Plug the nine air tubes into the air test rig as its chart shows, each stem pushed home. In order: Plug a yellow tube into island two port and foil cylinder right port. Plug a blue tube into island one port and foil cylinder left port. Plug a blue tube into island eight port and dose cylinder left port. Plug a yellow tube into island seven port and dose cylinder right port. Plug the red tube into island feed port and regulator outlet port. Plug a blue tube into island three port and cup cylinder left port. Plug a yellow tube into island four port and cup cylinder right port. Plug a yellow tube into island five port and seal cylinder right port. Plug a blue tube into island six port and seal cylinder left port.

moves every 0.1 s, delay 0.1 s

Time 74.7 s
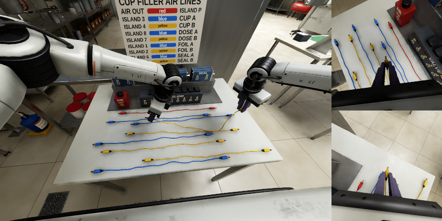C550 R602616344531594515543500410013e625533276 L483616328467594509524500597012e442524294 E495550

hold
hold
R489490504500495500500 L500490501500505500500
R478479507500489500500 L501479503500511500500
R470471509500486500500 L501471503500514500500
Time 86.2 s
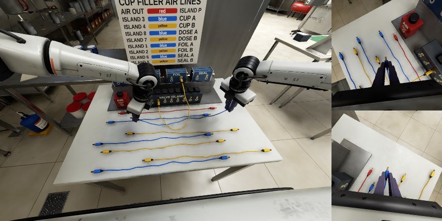C550 R585615344527595517547503412013e620533282 L465614327467594509527500596012e425520291 E495550

R491490502501495500500 L502491501500505500500
R482481505501491501500 L503481501500510500500
R474472506501487501500 L504473501500514500500
R469468507501484501500 L504470501499516500500
R464470510501483501500 L506473503499517500500
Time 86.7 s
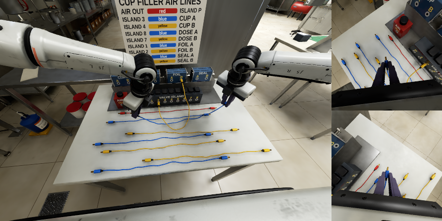C550 R574603347521595524564505423013e618529284 L467603328470594516546500589012e423514288 E495550

R461476511500483501500e484488513 L508480505500517500500
R459482512501483502500e481487514 L509488506500517500500
R458488513501483502500e481492514 L509494506500517500500
R456493514501483502500 L510499507500517500500
R453496515501484502500 L511503508500517500500
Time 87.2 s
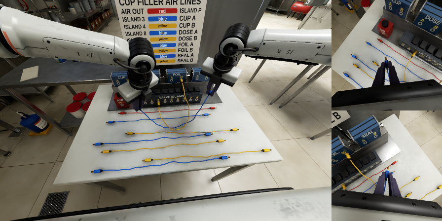C550 R551594353510595530585508448013e607524292 L472597331477594525573500569012e421512287 E495550

R451498515502484502500 L512507508500516500500
R451499515502483502500 L512509508500516500500
R453501516502483501500 L511511509500517500500
R455502518501483502500 L510513512500517499500
R461505521501483502500 L510519516500517499500
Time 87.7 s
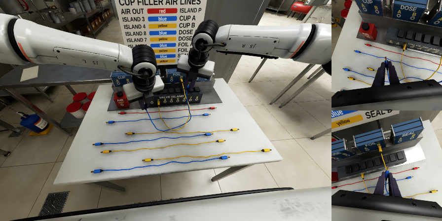C550 R525594362497594533597511478013e591525301 L478602336486594530591501542012e422516289 E495550

R468508525502484502500 L510526521501517500500
R477512527502485502500 L508533526501516500500
R486514528502486502500 L506535528500514499500
R492514525502488501500 L503532526500511499500
R495513521501492501500 L502526522501509500500e507517504
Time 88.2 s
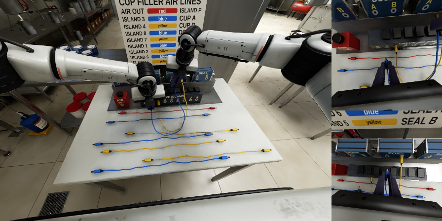C550 R513600376485593532599514506013e579532305 L482619350495594532599500515012e425529292 E495550

R497511517501496501500 L501519517e508511503
R498510513 L500512513
R500506507 L499506507
hold
L500500500
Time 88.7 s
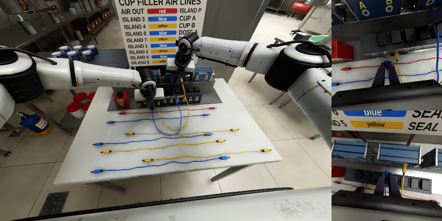C550 R512605382483593533598514510013e575536306 L482626355496594534599500511012e427533293 E495550

R500500500
hold
hold
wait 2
R500500503 L500500503500501500500
R499500507500499499500 L499500507
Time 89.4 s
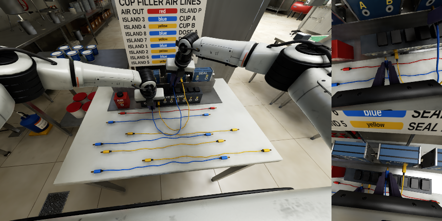C550 R512605383483593533598514510013e575536306 L482626356496594534599500510012e428533294 E495550

R499500510 L499500510
R499500511 L499500511
R499500512 L499499512
R499500512501501500500 L498499512
R499500513 L498500514
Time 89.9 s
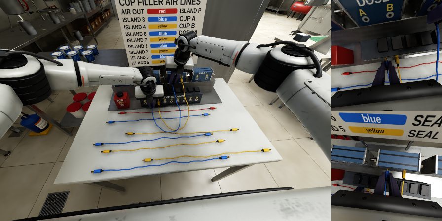C550 R511605388484593532599513510013e568538308 L481626361496595532600500510012e430535295 E495550

R499500513 L498500514
R499500512 L498500513
L499500509
R500500503 L499500504
R500500498 L500500499
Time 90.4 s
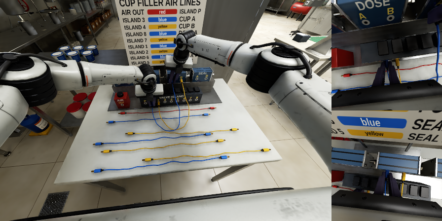C549 R511605389484593532599513510013e566538308 L481626363496595532600501510012e431536295 E495550

R500500497 L500500498
hold
hold
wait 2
R500500498499500500514 L500499499500500500514
R500500498499500500511 L500499499500500500511
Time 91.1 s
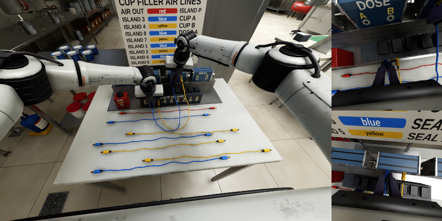C550 R511605388484593533599513510013e568537307 L481626362497594534600500510012e430535294 E495550

hold
hold
hold
hold
R503492496 L499493497
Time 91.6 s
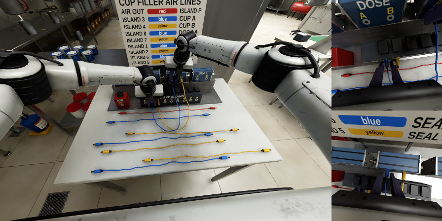C550 R511605388484593533599513510024e568537307 L481626362497594534600500510023e430535294 E495550

R507480490 L497479491
R513478486500504500500 L494475489500497500500
R517486485499511499500 L490483492500492500500
R520496485498516499500 L488492494500488500500
R523501485498518499500 L486495495500487500500
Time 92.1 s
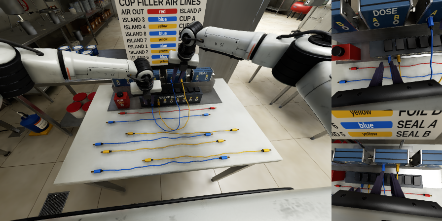C550 R518597381490593534599513495024e579531305 L477617357493594534598500520023e425528292 E495550

R525502483498519498500e515490495 L485495495499488500500
R525502483499519498500 L484495494499488500500
R525502482499518499500 L484496494500487500500
R525502482498518499500 L483496494500487500500
R525502482498519498500 L483496494500487500500
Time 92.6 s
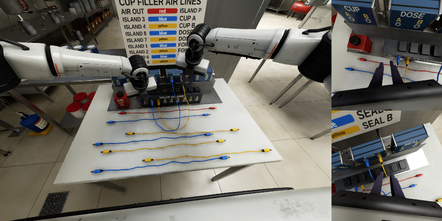C550 R532598372504594533591510460024e588527302 L468614354486594531590500544023e421526291 E495550

R525502482498519498500 L483497494500487501500
R525502482498518498500 L484497494500488500500
R525503482498518499500 L484497493500488500500
R523503482498518499500 L483498493500487500500
R523504483498519498500 L484500494499487500500
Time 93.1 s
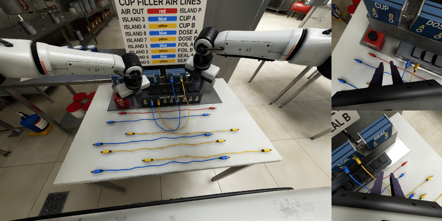C550 R546599361518595526571506430024e594526299 L459612350478594527576499564023e417524289 E495550

R521507484499518498500 L484501494499487500500
R518510486499517498500 L483501493500487500500e496496498
R515512488498515499500 L481502492500486501500
R512512491499513499500 L479503491500483501500
R509513493499510499500 L477505491500481500500
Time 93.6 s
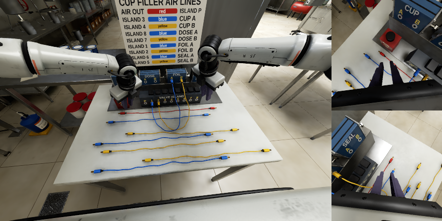C550 R556605354527595518547503412024e597528299 L449613346471594519555500583023e414523288 E495550

R507515494499509499500 L476507490500481500500
R507516495499510499500 L477509490500482500500
R506518495499509499500 L477510490500482500500
R504519495499509499500 L477510490500482500500
R504519497500509499500 L477511490499481500500
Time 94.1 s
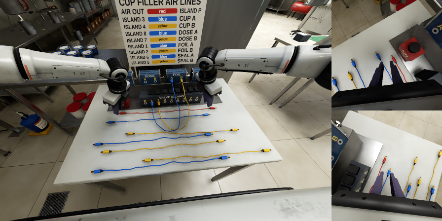C550 R559614351532594510530501405024e596532300 L436618341467594508522500597023e409526286 E495550

R504518497500509499500 L478511491499482500500
R503517497500509500500 L480510491500484500500
R502514497500507500500 L483508492500487500500
R502510498500505500500 L488505495500490500500
R502506498 L493503498500494500500
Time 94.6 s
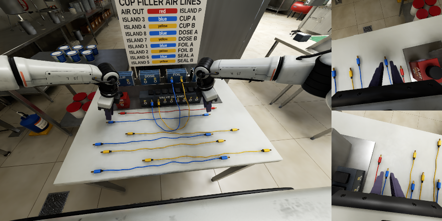C550 R561623350534594505515500401024e594537301 L426623336466594498494500600023e405529285 E495550

L498501499
R500500500500500500500
hold
hold
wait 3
R500510500500502500500e497501501 L501509500500499501500
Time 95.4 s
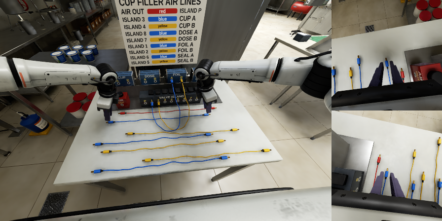C550 R561623350534594505515500401024e594537301 L425623336466594497492500600023e405529284 E495550

R500519500500504500500 L501518499500498501500
R500520500500503500500 L500521499500498500500
R500517499500502500500 L500517500e504506503
R501515499 L500515499
R500512500 L500512500
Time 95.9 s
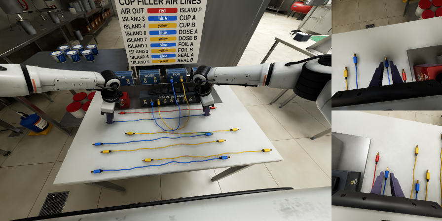C550 R561632349534594503510500401024e591541302 L425632336466594496490500599023e407534286 E495550

R500507500 L500507500
L500502500
R500500500
R500500500500500500476 L500500500500499500476
hold
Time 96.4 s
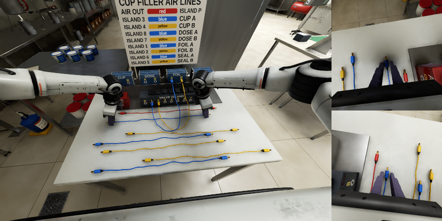C550 R561635349534594503510500401024e591542302 L425635335466594496490500599023e407535287 E495550

hold
hold
hold
hold
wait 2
R498491497500497500500 L502491497501503500500
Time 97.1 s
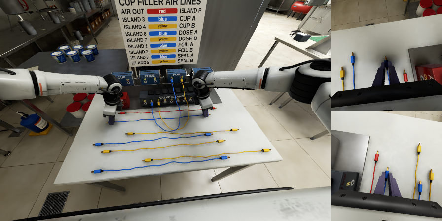C550 R561635349534594503510500401013e591542302 L425635335466594496489500599012e407535287 E495550

R497482492500494500500 L505482492501507500500
R497476482500490500500 L507477484501510499500
R497475475500487500500 L508475478500513499500
R497476477499486500500 L509475479500515499500
R498477481499486499500 L510477484500514499500
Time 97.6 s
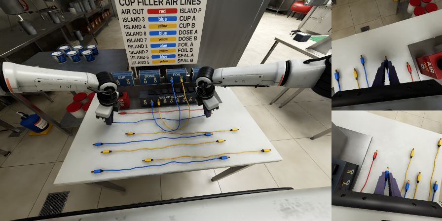C550 R560623340532594511531501405013e600534298 L429622327467594506511498599012e399525281 E495550

R499480489499487499500 L509480493500512499500
R500483496499489500500 L508483501500511500500
R501488499499492500500 L506488503500508500500
R501492499500495500500 L505492503500505500500
R500496500500497500500
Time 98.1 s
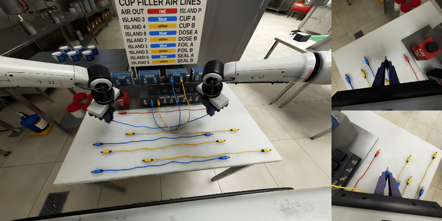C550 R560614337530594516548500412013e604530295 L433614326470594512529497596012e398520278 E495550

L501499501500501500500
L500500500
R500500500
hold
hold
R500489500500495500500 L505490504501505499500
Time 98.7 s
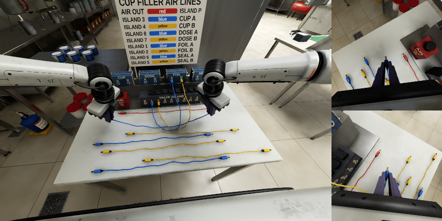C550 R560614337530594516549500413013e604529294 L434614326470594512529497596012e398520278 E495550

R500478499500489500500 L511479507501511499500
R501471498500485500500 L516471509501515499500e503484496
R501469499500483500500 L520468513501518499500
R499475501499482500500 L524471518501519499500
R497483504499482500500 L526477522502518499500
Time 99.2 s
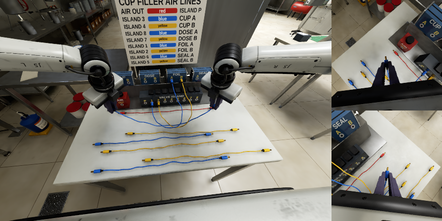C550 R559599337524594524572500430013e611524289 L443599333477595522556494583012e400513277 E495550

R496491506500482499500 L528485523502518499500
R496498506500482500500e506497494 L528491524501519499500
R495503507500481500500 L529496526502519498500
R494507508500481500500 L531497528502518498500
R494510509500482500500 L531499529502518499500
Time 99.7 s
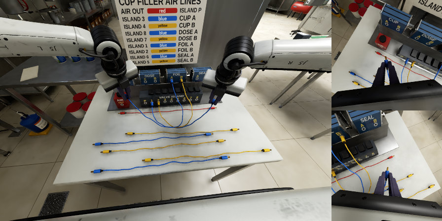C550 R557598340514594531592499460013e614523286 L459593347489594531581491558012e408514282 E495550

R494513511500482500500 L530501530502519499500
R494518514500482501500 L526504531502519498500
R493523518501482501500 L522506532502518498500
R494532524501482500500 L514511534502517498500
R495539529500484500500 L506515534502516499500
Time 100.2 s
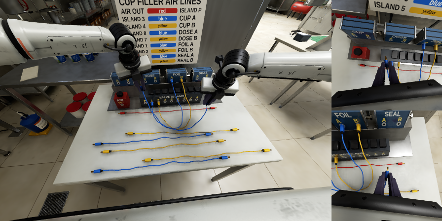C550 R553610350502594534600500494013e613530288 L472596365503594534596487526012e417522289 E495550

R495537528500487500500 L500515530502514499500
R496530524501490500500 L499513524502511499500
R497522519501494501500 L498512519
R498515514e492505506 L499512515501501500500
R499507508 L499507508
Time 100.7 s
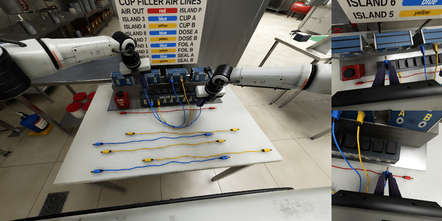C550 R551626362496594533599500510013e607537293 L472604377510593535599486510012e423531292 E495550

hold
hold
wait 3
L500500500
hold
hold
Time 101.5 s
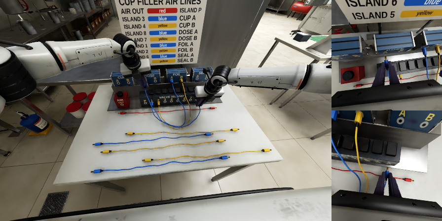C550 R551626362496594534600500510013e607537293 L472604378510593536598486510012e423532292 E495550

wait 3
R500500504 L500500504
R500500508 L500500508
R499500509500500499500 L499500511
R499500510 L499500512
R499500512 L498500512
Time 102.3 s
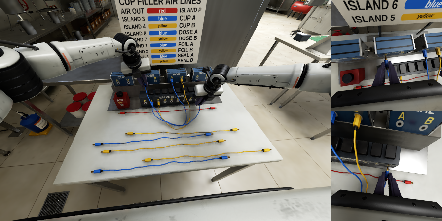C550 R551626366497594534599499510013e604537295 L472604382510593535598486510012e428533294 E495550

R499500513 L499500512
R499500513 L499500513
R499500513 L499500514
R499500513 L499500513
R499500508 L499500510
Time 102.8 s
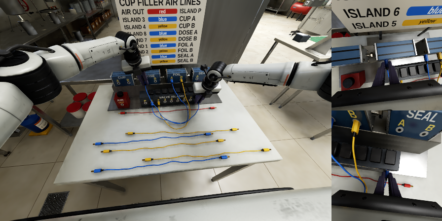C549 R551626370498595532600499510013e601538298 L471604386510594533599486510012e434536296 E495550

R500500503 L500500505
R500500499 L500500500
R500500498 L500500499
R500499498
hold
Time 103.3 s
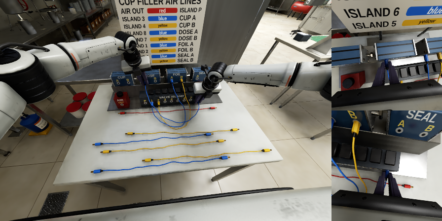C550 R551626369497594534600499510013e603538296 L471604384510593535598486510012e430534294 E495550

hold
R500499498500500500514 L500500499500500500514
R500499498500500500512 L500500499500500500512
hold
hold
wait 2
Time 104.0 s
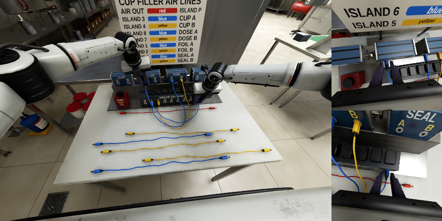C550 R551626369497594534600499510025e603538296 L471604384510593535598486510024e430534294 E495550

R502493497 L499494497
R503480491 L498482490
R506475487500503500500 L496480483500497500500e481478494
R510482486500510500500 L495490479499490500500e484481494
R513489486500515500500 L494502476498485501500
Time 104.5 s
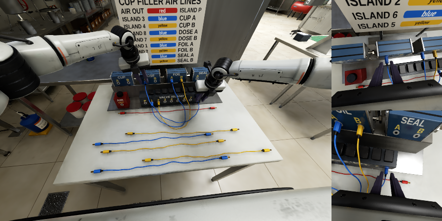C550 R553618365499594534600499506025e608533293 L470598379508593536598486514024e423527292 E495550

R516493485500517500500 L494509474498483501500
R517494484499518500500 L494510472499482501500
R517493484499518500500 L494511471498482501500
R517494484500518500500 L493511471498482501500
R517496484500518500500e506493494 L494511472498482501500
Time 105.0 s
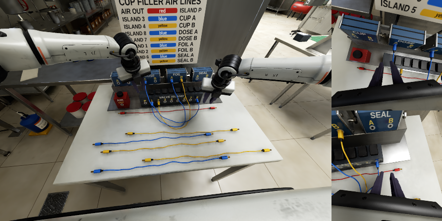C550 R562614356510594533596500472025e613531288 L467603364494594534588489546024e418522289 E495550

R517497484500518500500e506494494 L494510472498482501500
R517498483500518500500 L494511472498482501500
R517499483499518500500 L494511473498482502500
R517500484499518500500 L494511474498482502500
R517502483500518500500 L494511475498483501500
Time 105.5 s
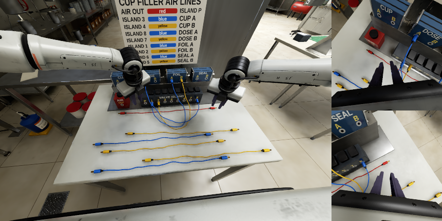C550 R572613346520594528581500441025e617530285 L464609348481594527567492574024e418521289 E495550

R517504483500518499500 L494511475498483501500
R517506483499518499500 L494511475498482501500
R517508483499518500500 L495511476498482501500
R517509482500518500500 L494511477498482501500
R517510482500517500500 L495511477498482501500
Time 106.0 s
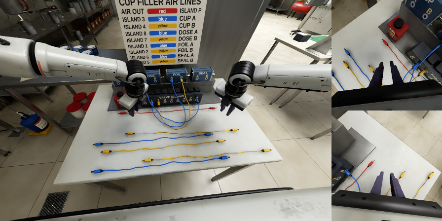C550 R581616337529594519555500417025e621532281 L460615335472595516539495592024e419522290 E495550

R516510482500517500500 L494511478498482501500
R516510483500518500500 L494511478498483501500
R516510484499517500500 L495510478499483501500
R514510484499516500500 L496509480499484501500e502502501
R511508487500513500500 L496508485499488501500
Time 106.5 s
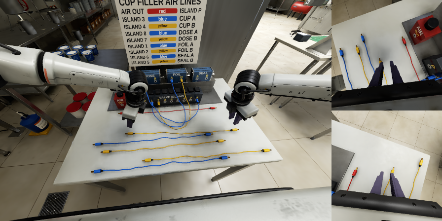C550 R590621327533594508525499403025e624535277 L457621322467594503506498600024e419525290 E495550

R508505491500509500500 L497505489499491501500
R505503495500505500500 L498503493499494500500
R502501498500502500500
L500500499
hold
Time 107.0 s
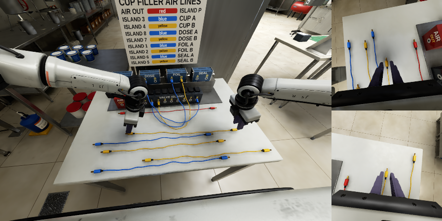C550 R593623324534594504512500401025e625536276 L456623318466594498493500600024e419525290 E495550

hold
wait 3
R500510500500501500500e498500503 L500509500500502500500
R500518500e494502507 L501518500500503501500
R500520500500501500500e496506506 L501521500
R500517500500501500500e497507504 L501518500500501500500
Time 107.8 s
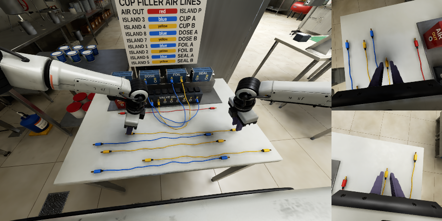C550 R593628324534594503511499401025e624536278 L457628318465594499496500600024e421528291 E495550

R500515500 L500514500
R500512500 L499513499
R499506500 L500507500
R500502500
hold
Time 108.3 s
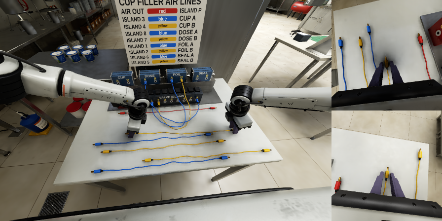C550 R593635324534594503510499401025e623539279 L456635317465594499497500600024e421532292 E495550

R500500500500500500476 L501500500500500500476
hold
hold
hold
L499500501
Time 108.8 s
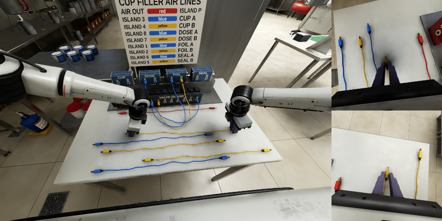C550 R593635324534594503510499401013e623539279 L457635317465594499497500600012e422532292 E495550

hold
hold
hold
R498489502500497500500 L502489502500503499500
R495478504500492500500 L504478505501507499500
R491473505500488500500 L507473509502512498500
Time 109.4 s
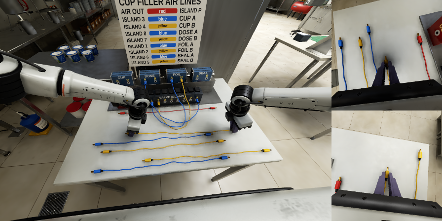C550 R592631325534594505514500401013e624537278 L457631318466594501500499600012e420529291 E495550

R488474506500485500500 L508474513502515498500
R486476506500485500500 L509476514502514498500
R487479505500487500500 L508479512502512499500
R490484504500490500500 L506484509502510499500
R494489503500493500500 L504489506501507499500
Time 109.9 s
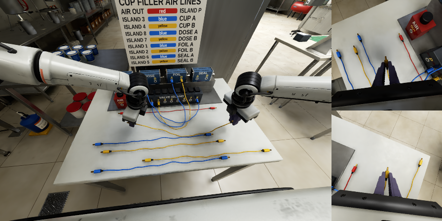C550 R586618327531594513539500408013e624533277 L461618325471595512525495597012e419522289 E495550

R497494502 L502495503
hold
hold
hold
L500500500
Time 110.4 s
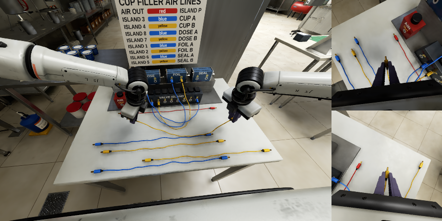C550 R585616328531594515543500410013e624533277 L462616326472595514529494596012e418521289 E495550

R499499500500499500500 L501498501500501500500
R494490502500495500500 L504489506501505499500
R487479505500490500500 L508479511502509499500
R482471507500486500500e496486503 L511471515502513498500
R479468508500484500500e494484504 L513468519502516498500
R476471509500483500500 L515469523503517498500
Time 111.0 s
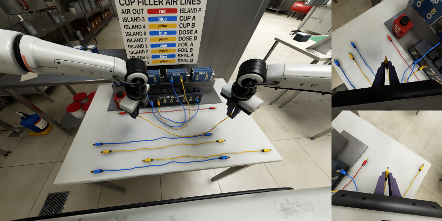C550 R579606330528594520558500419013e622528278 L466606332477595521544491589012e417516287 E495550

R474477510500482500500 L516474523503517498500
R474486510500482500500 L516481522503516498500
R475494509500483500500 L516488521503516497500
R475499509500483500500 L516493522503517497500e502500501
R475503510500482500500 L516496522503517498500
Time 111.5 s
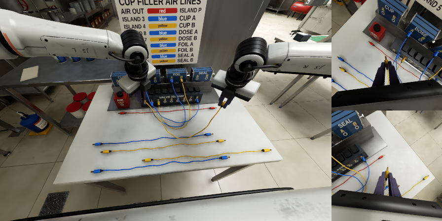C550 R564597335520594528582500443013e617524283 L475594344490594531570484570012e418514287 E495550

R475507510500482500500 L517498522503517498500
R474509510500482501500 L517499522503517497500
R476510511500483501500 L515500522503516497500
R478513512500483500500 L513502522503516498500
R479519516501483500500 L512505525503516498500
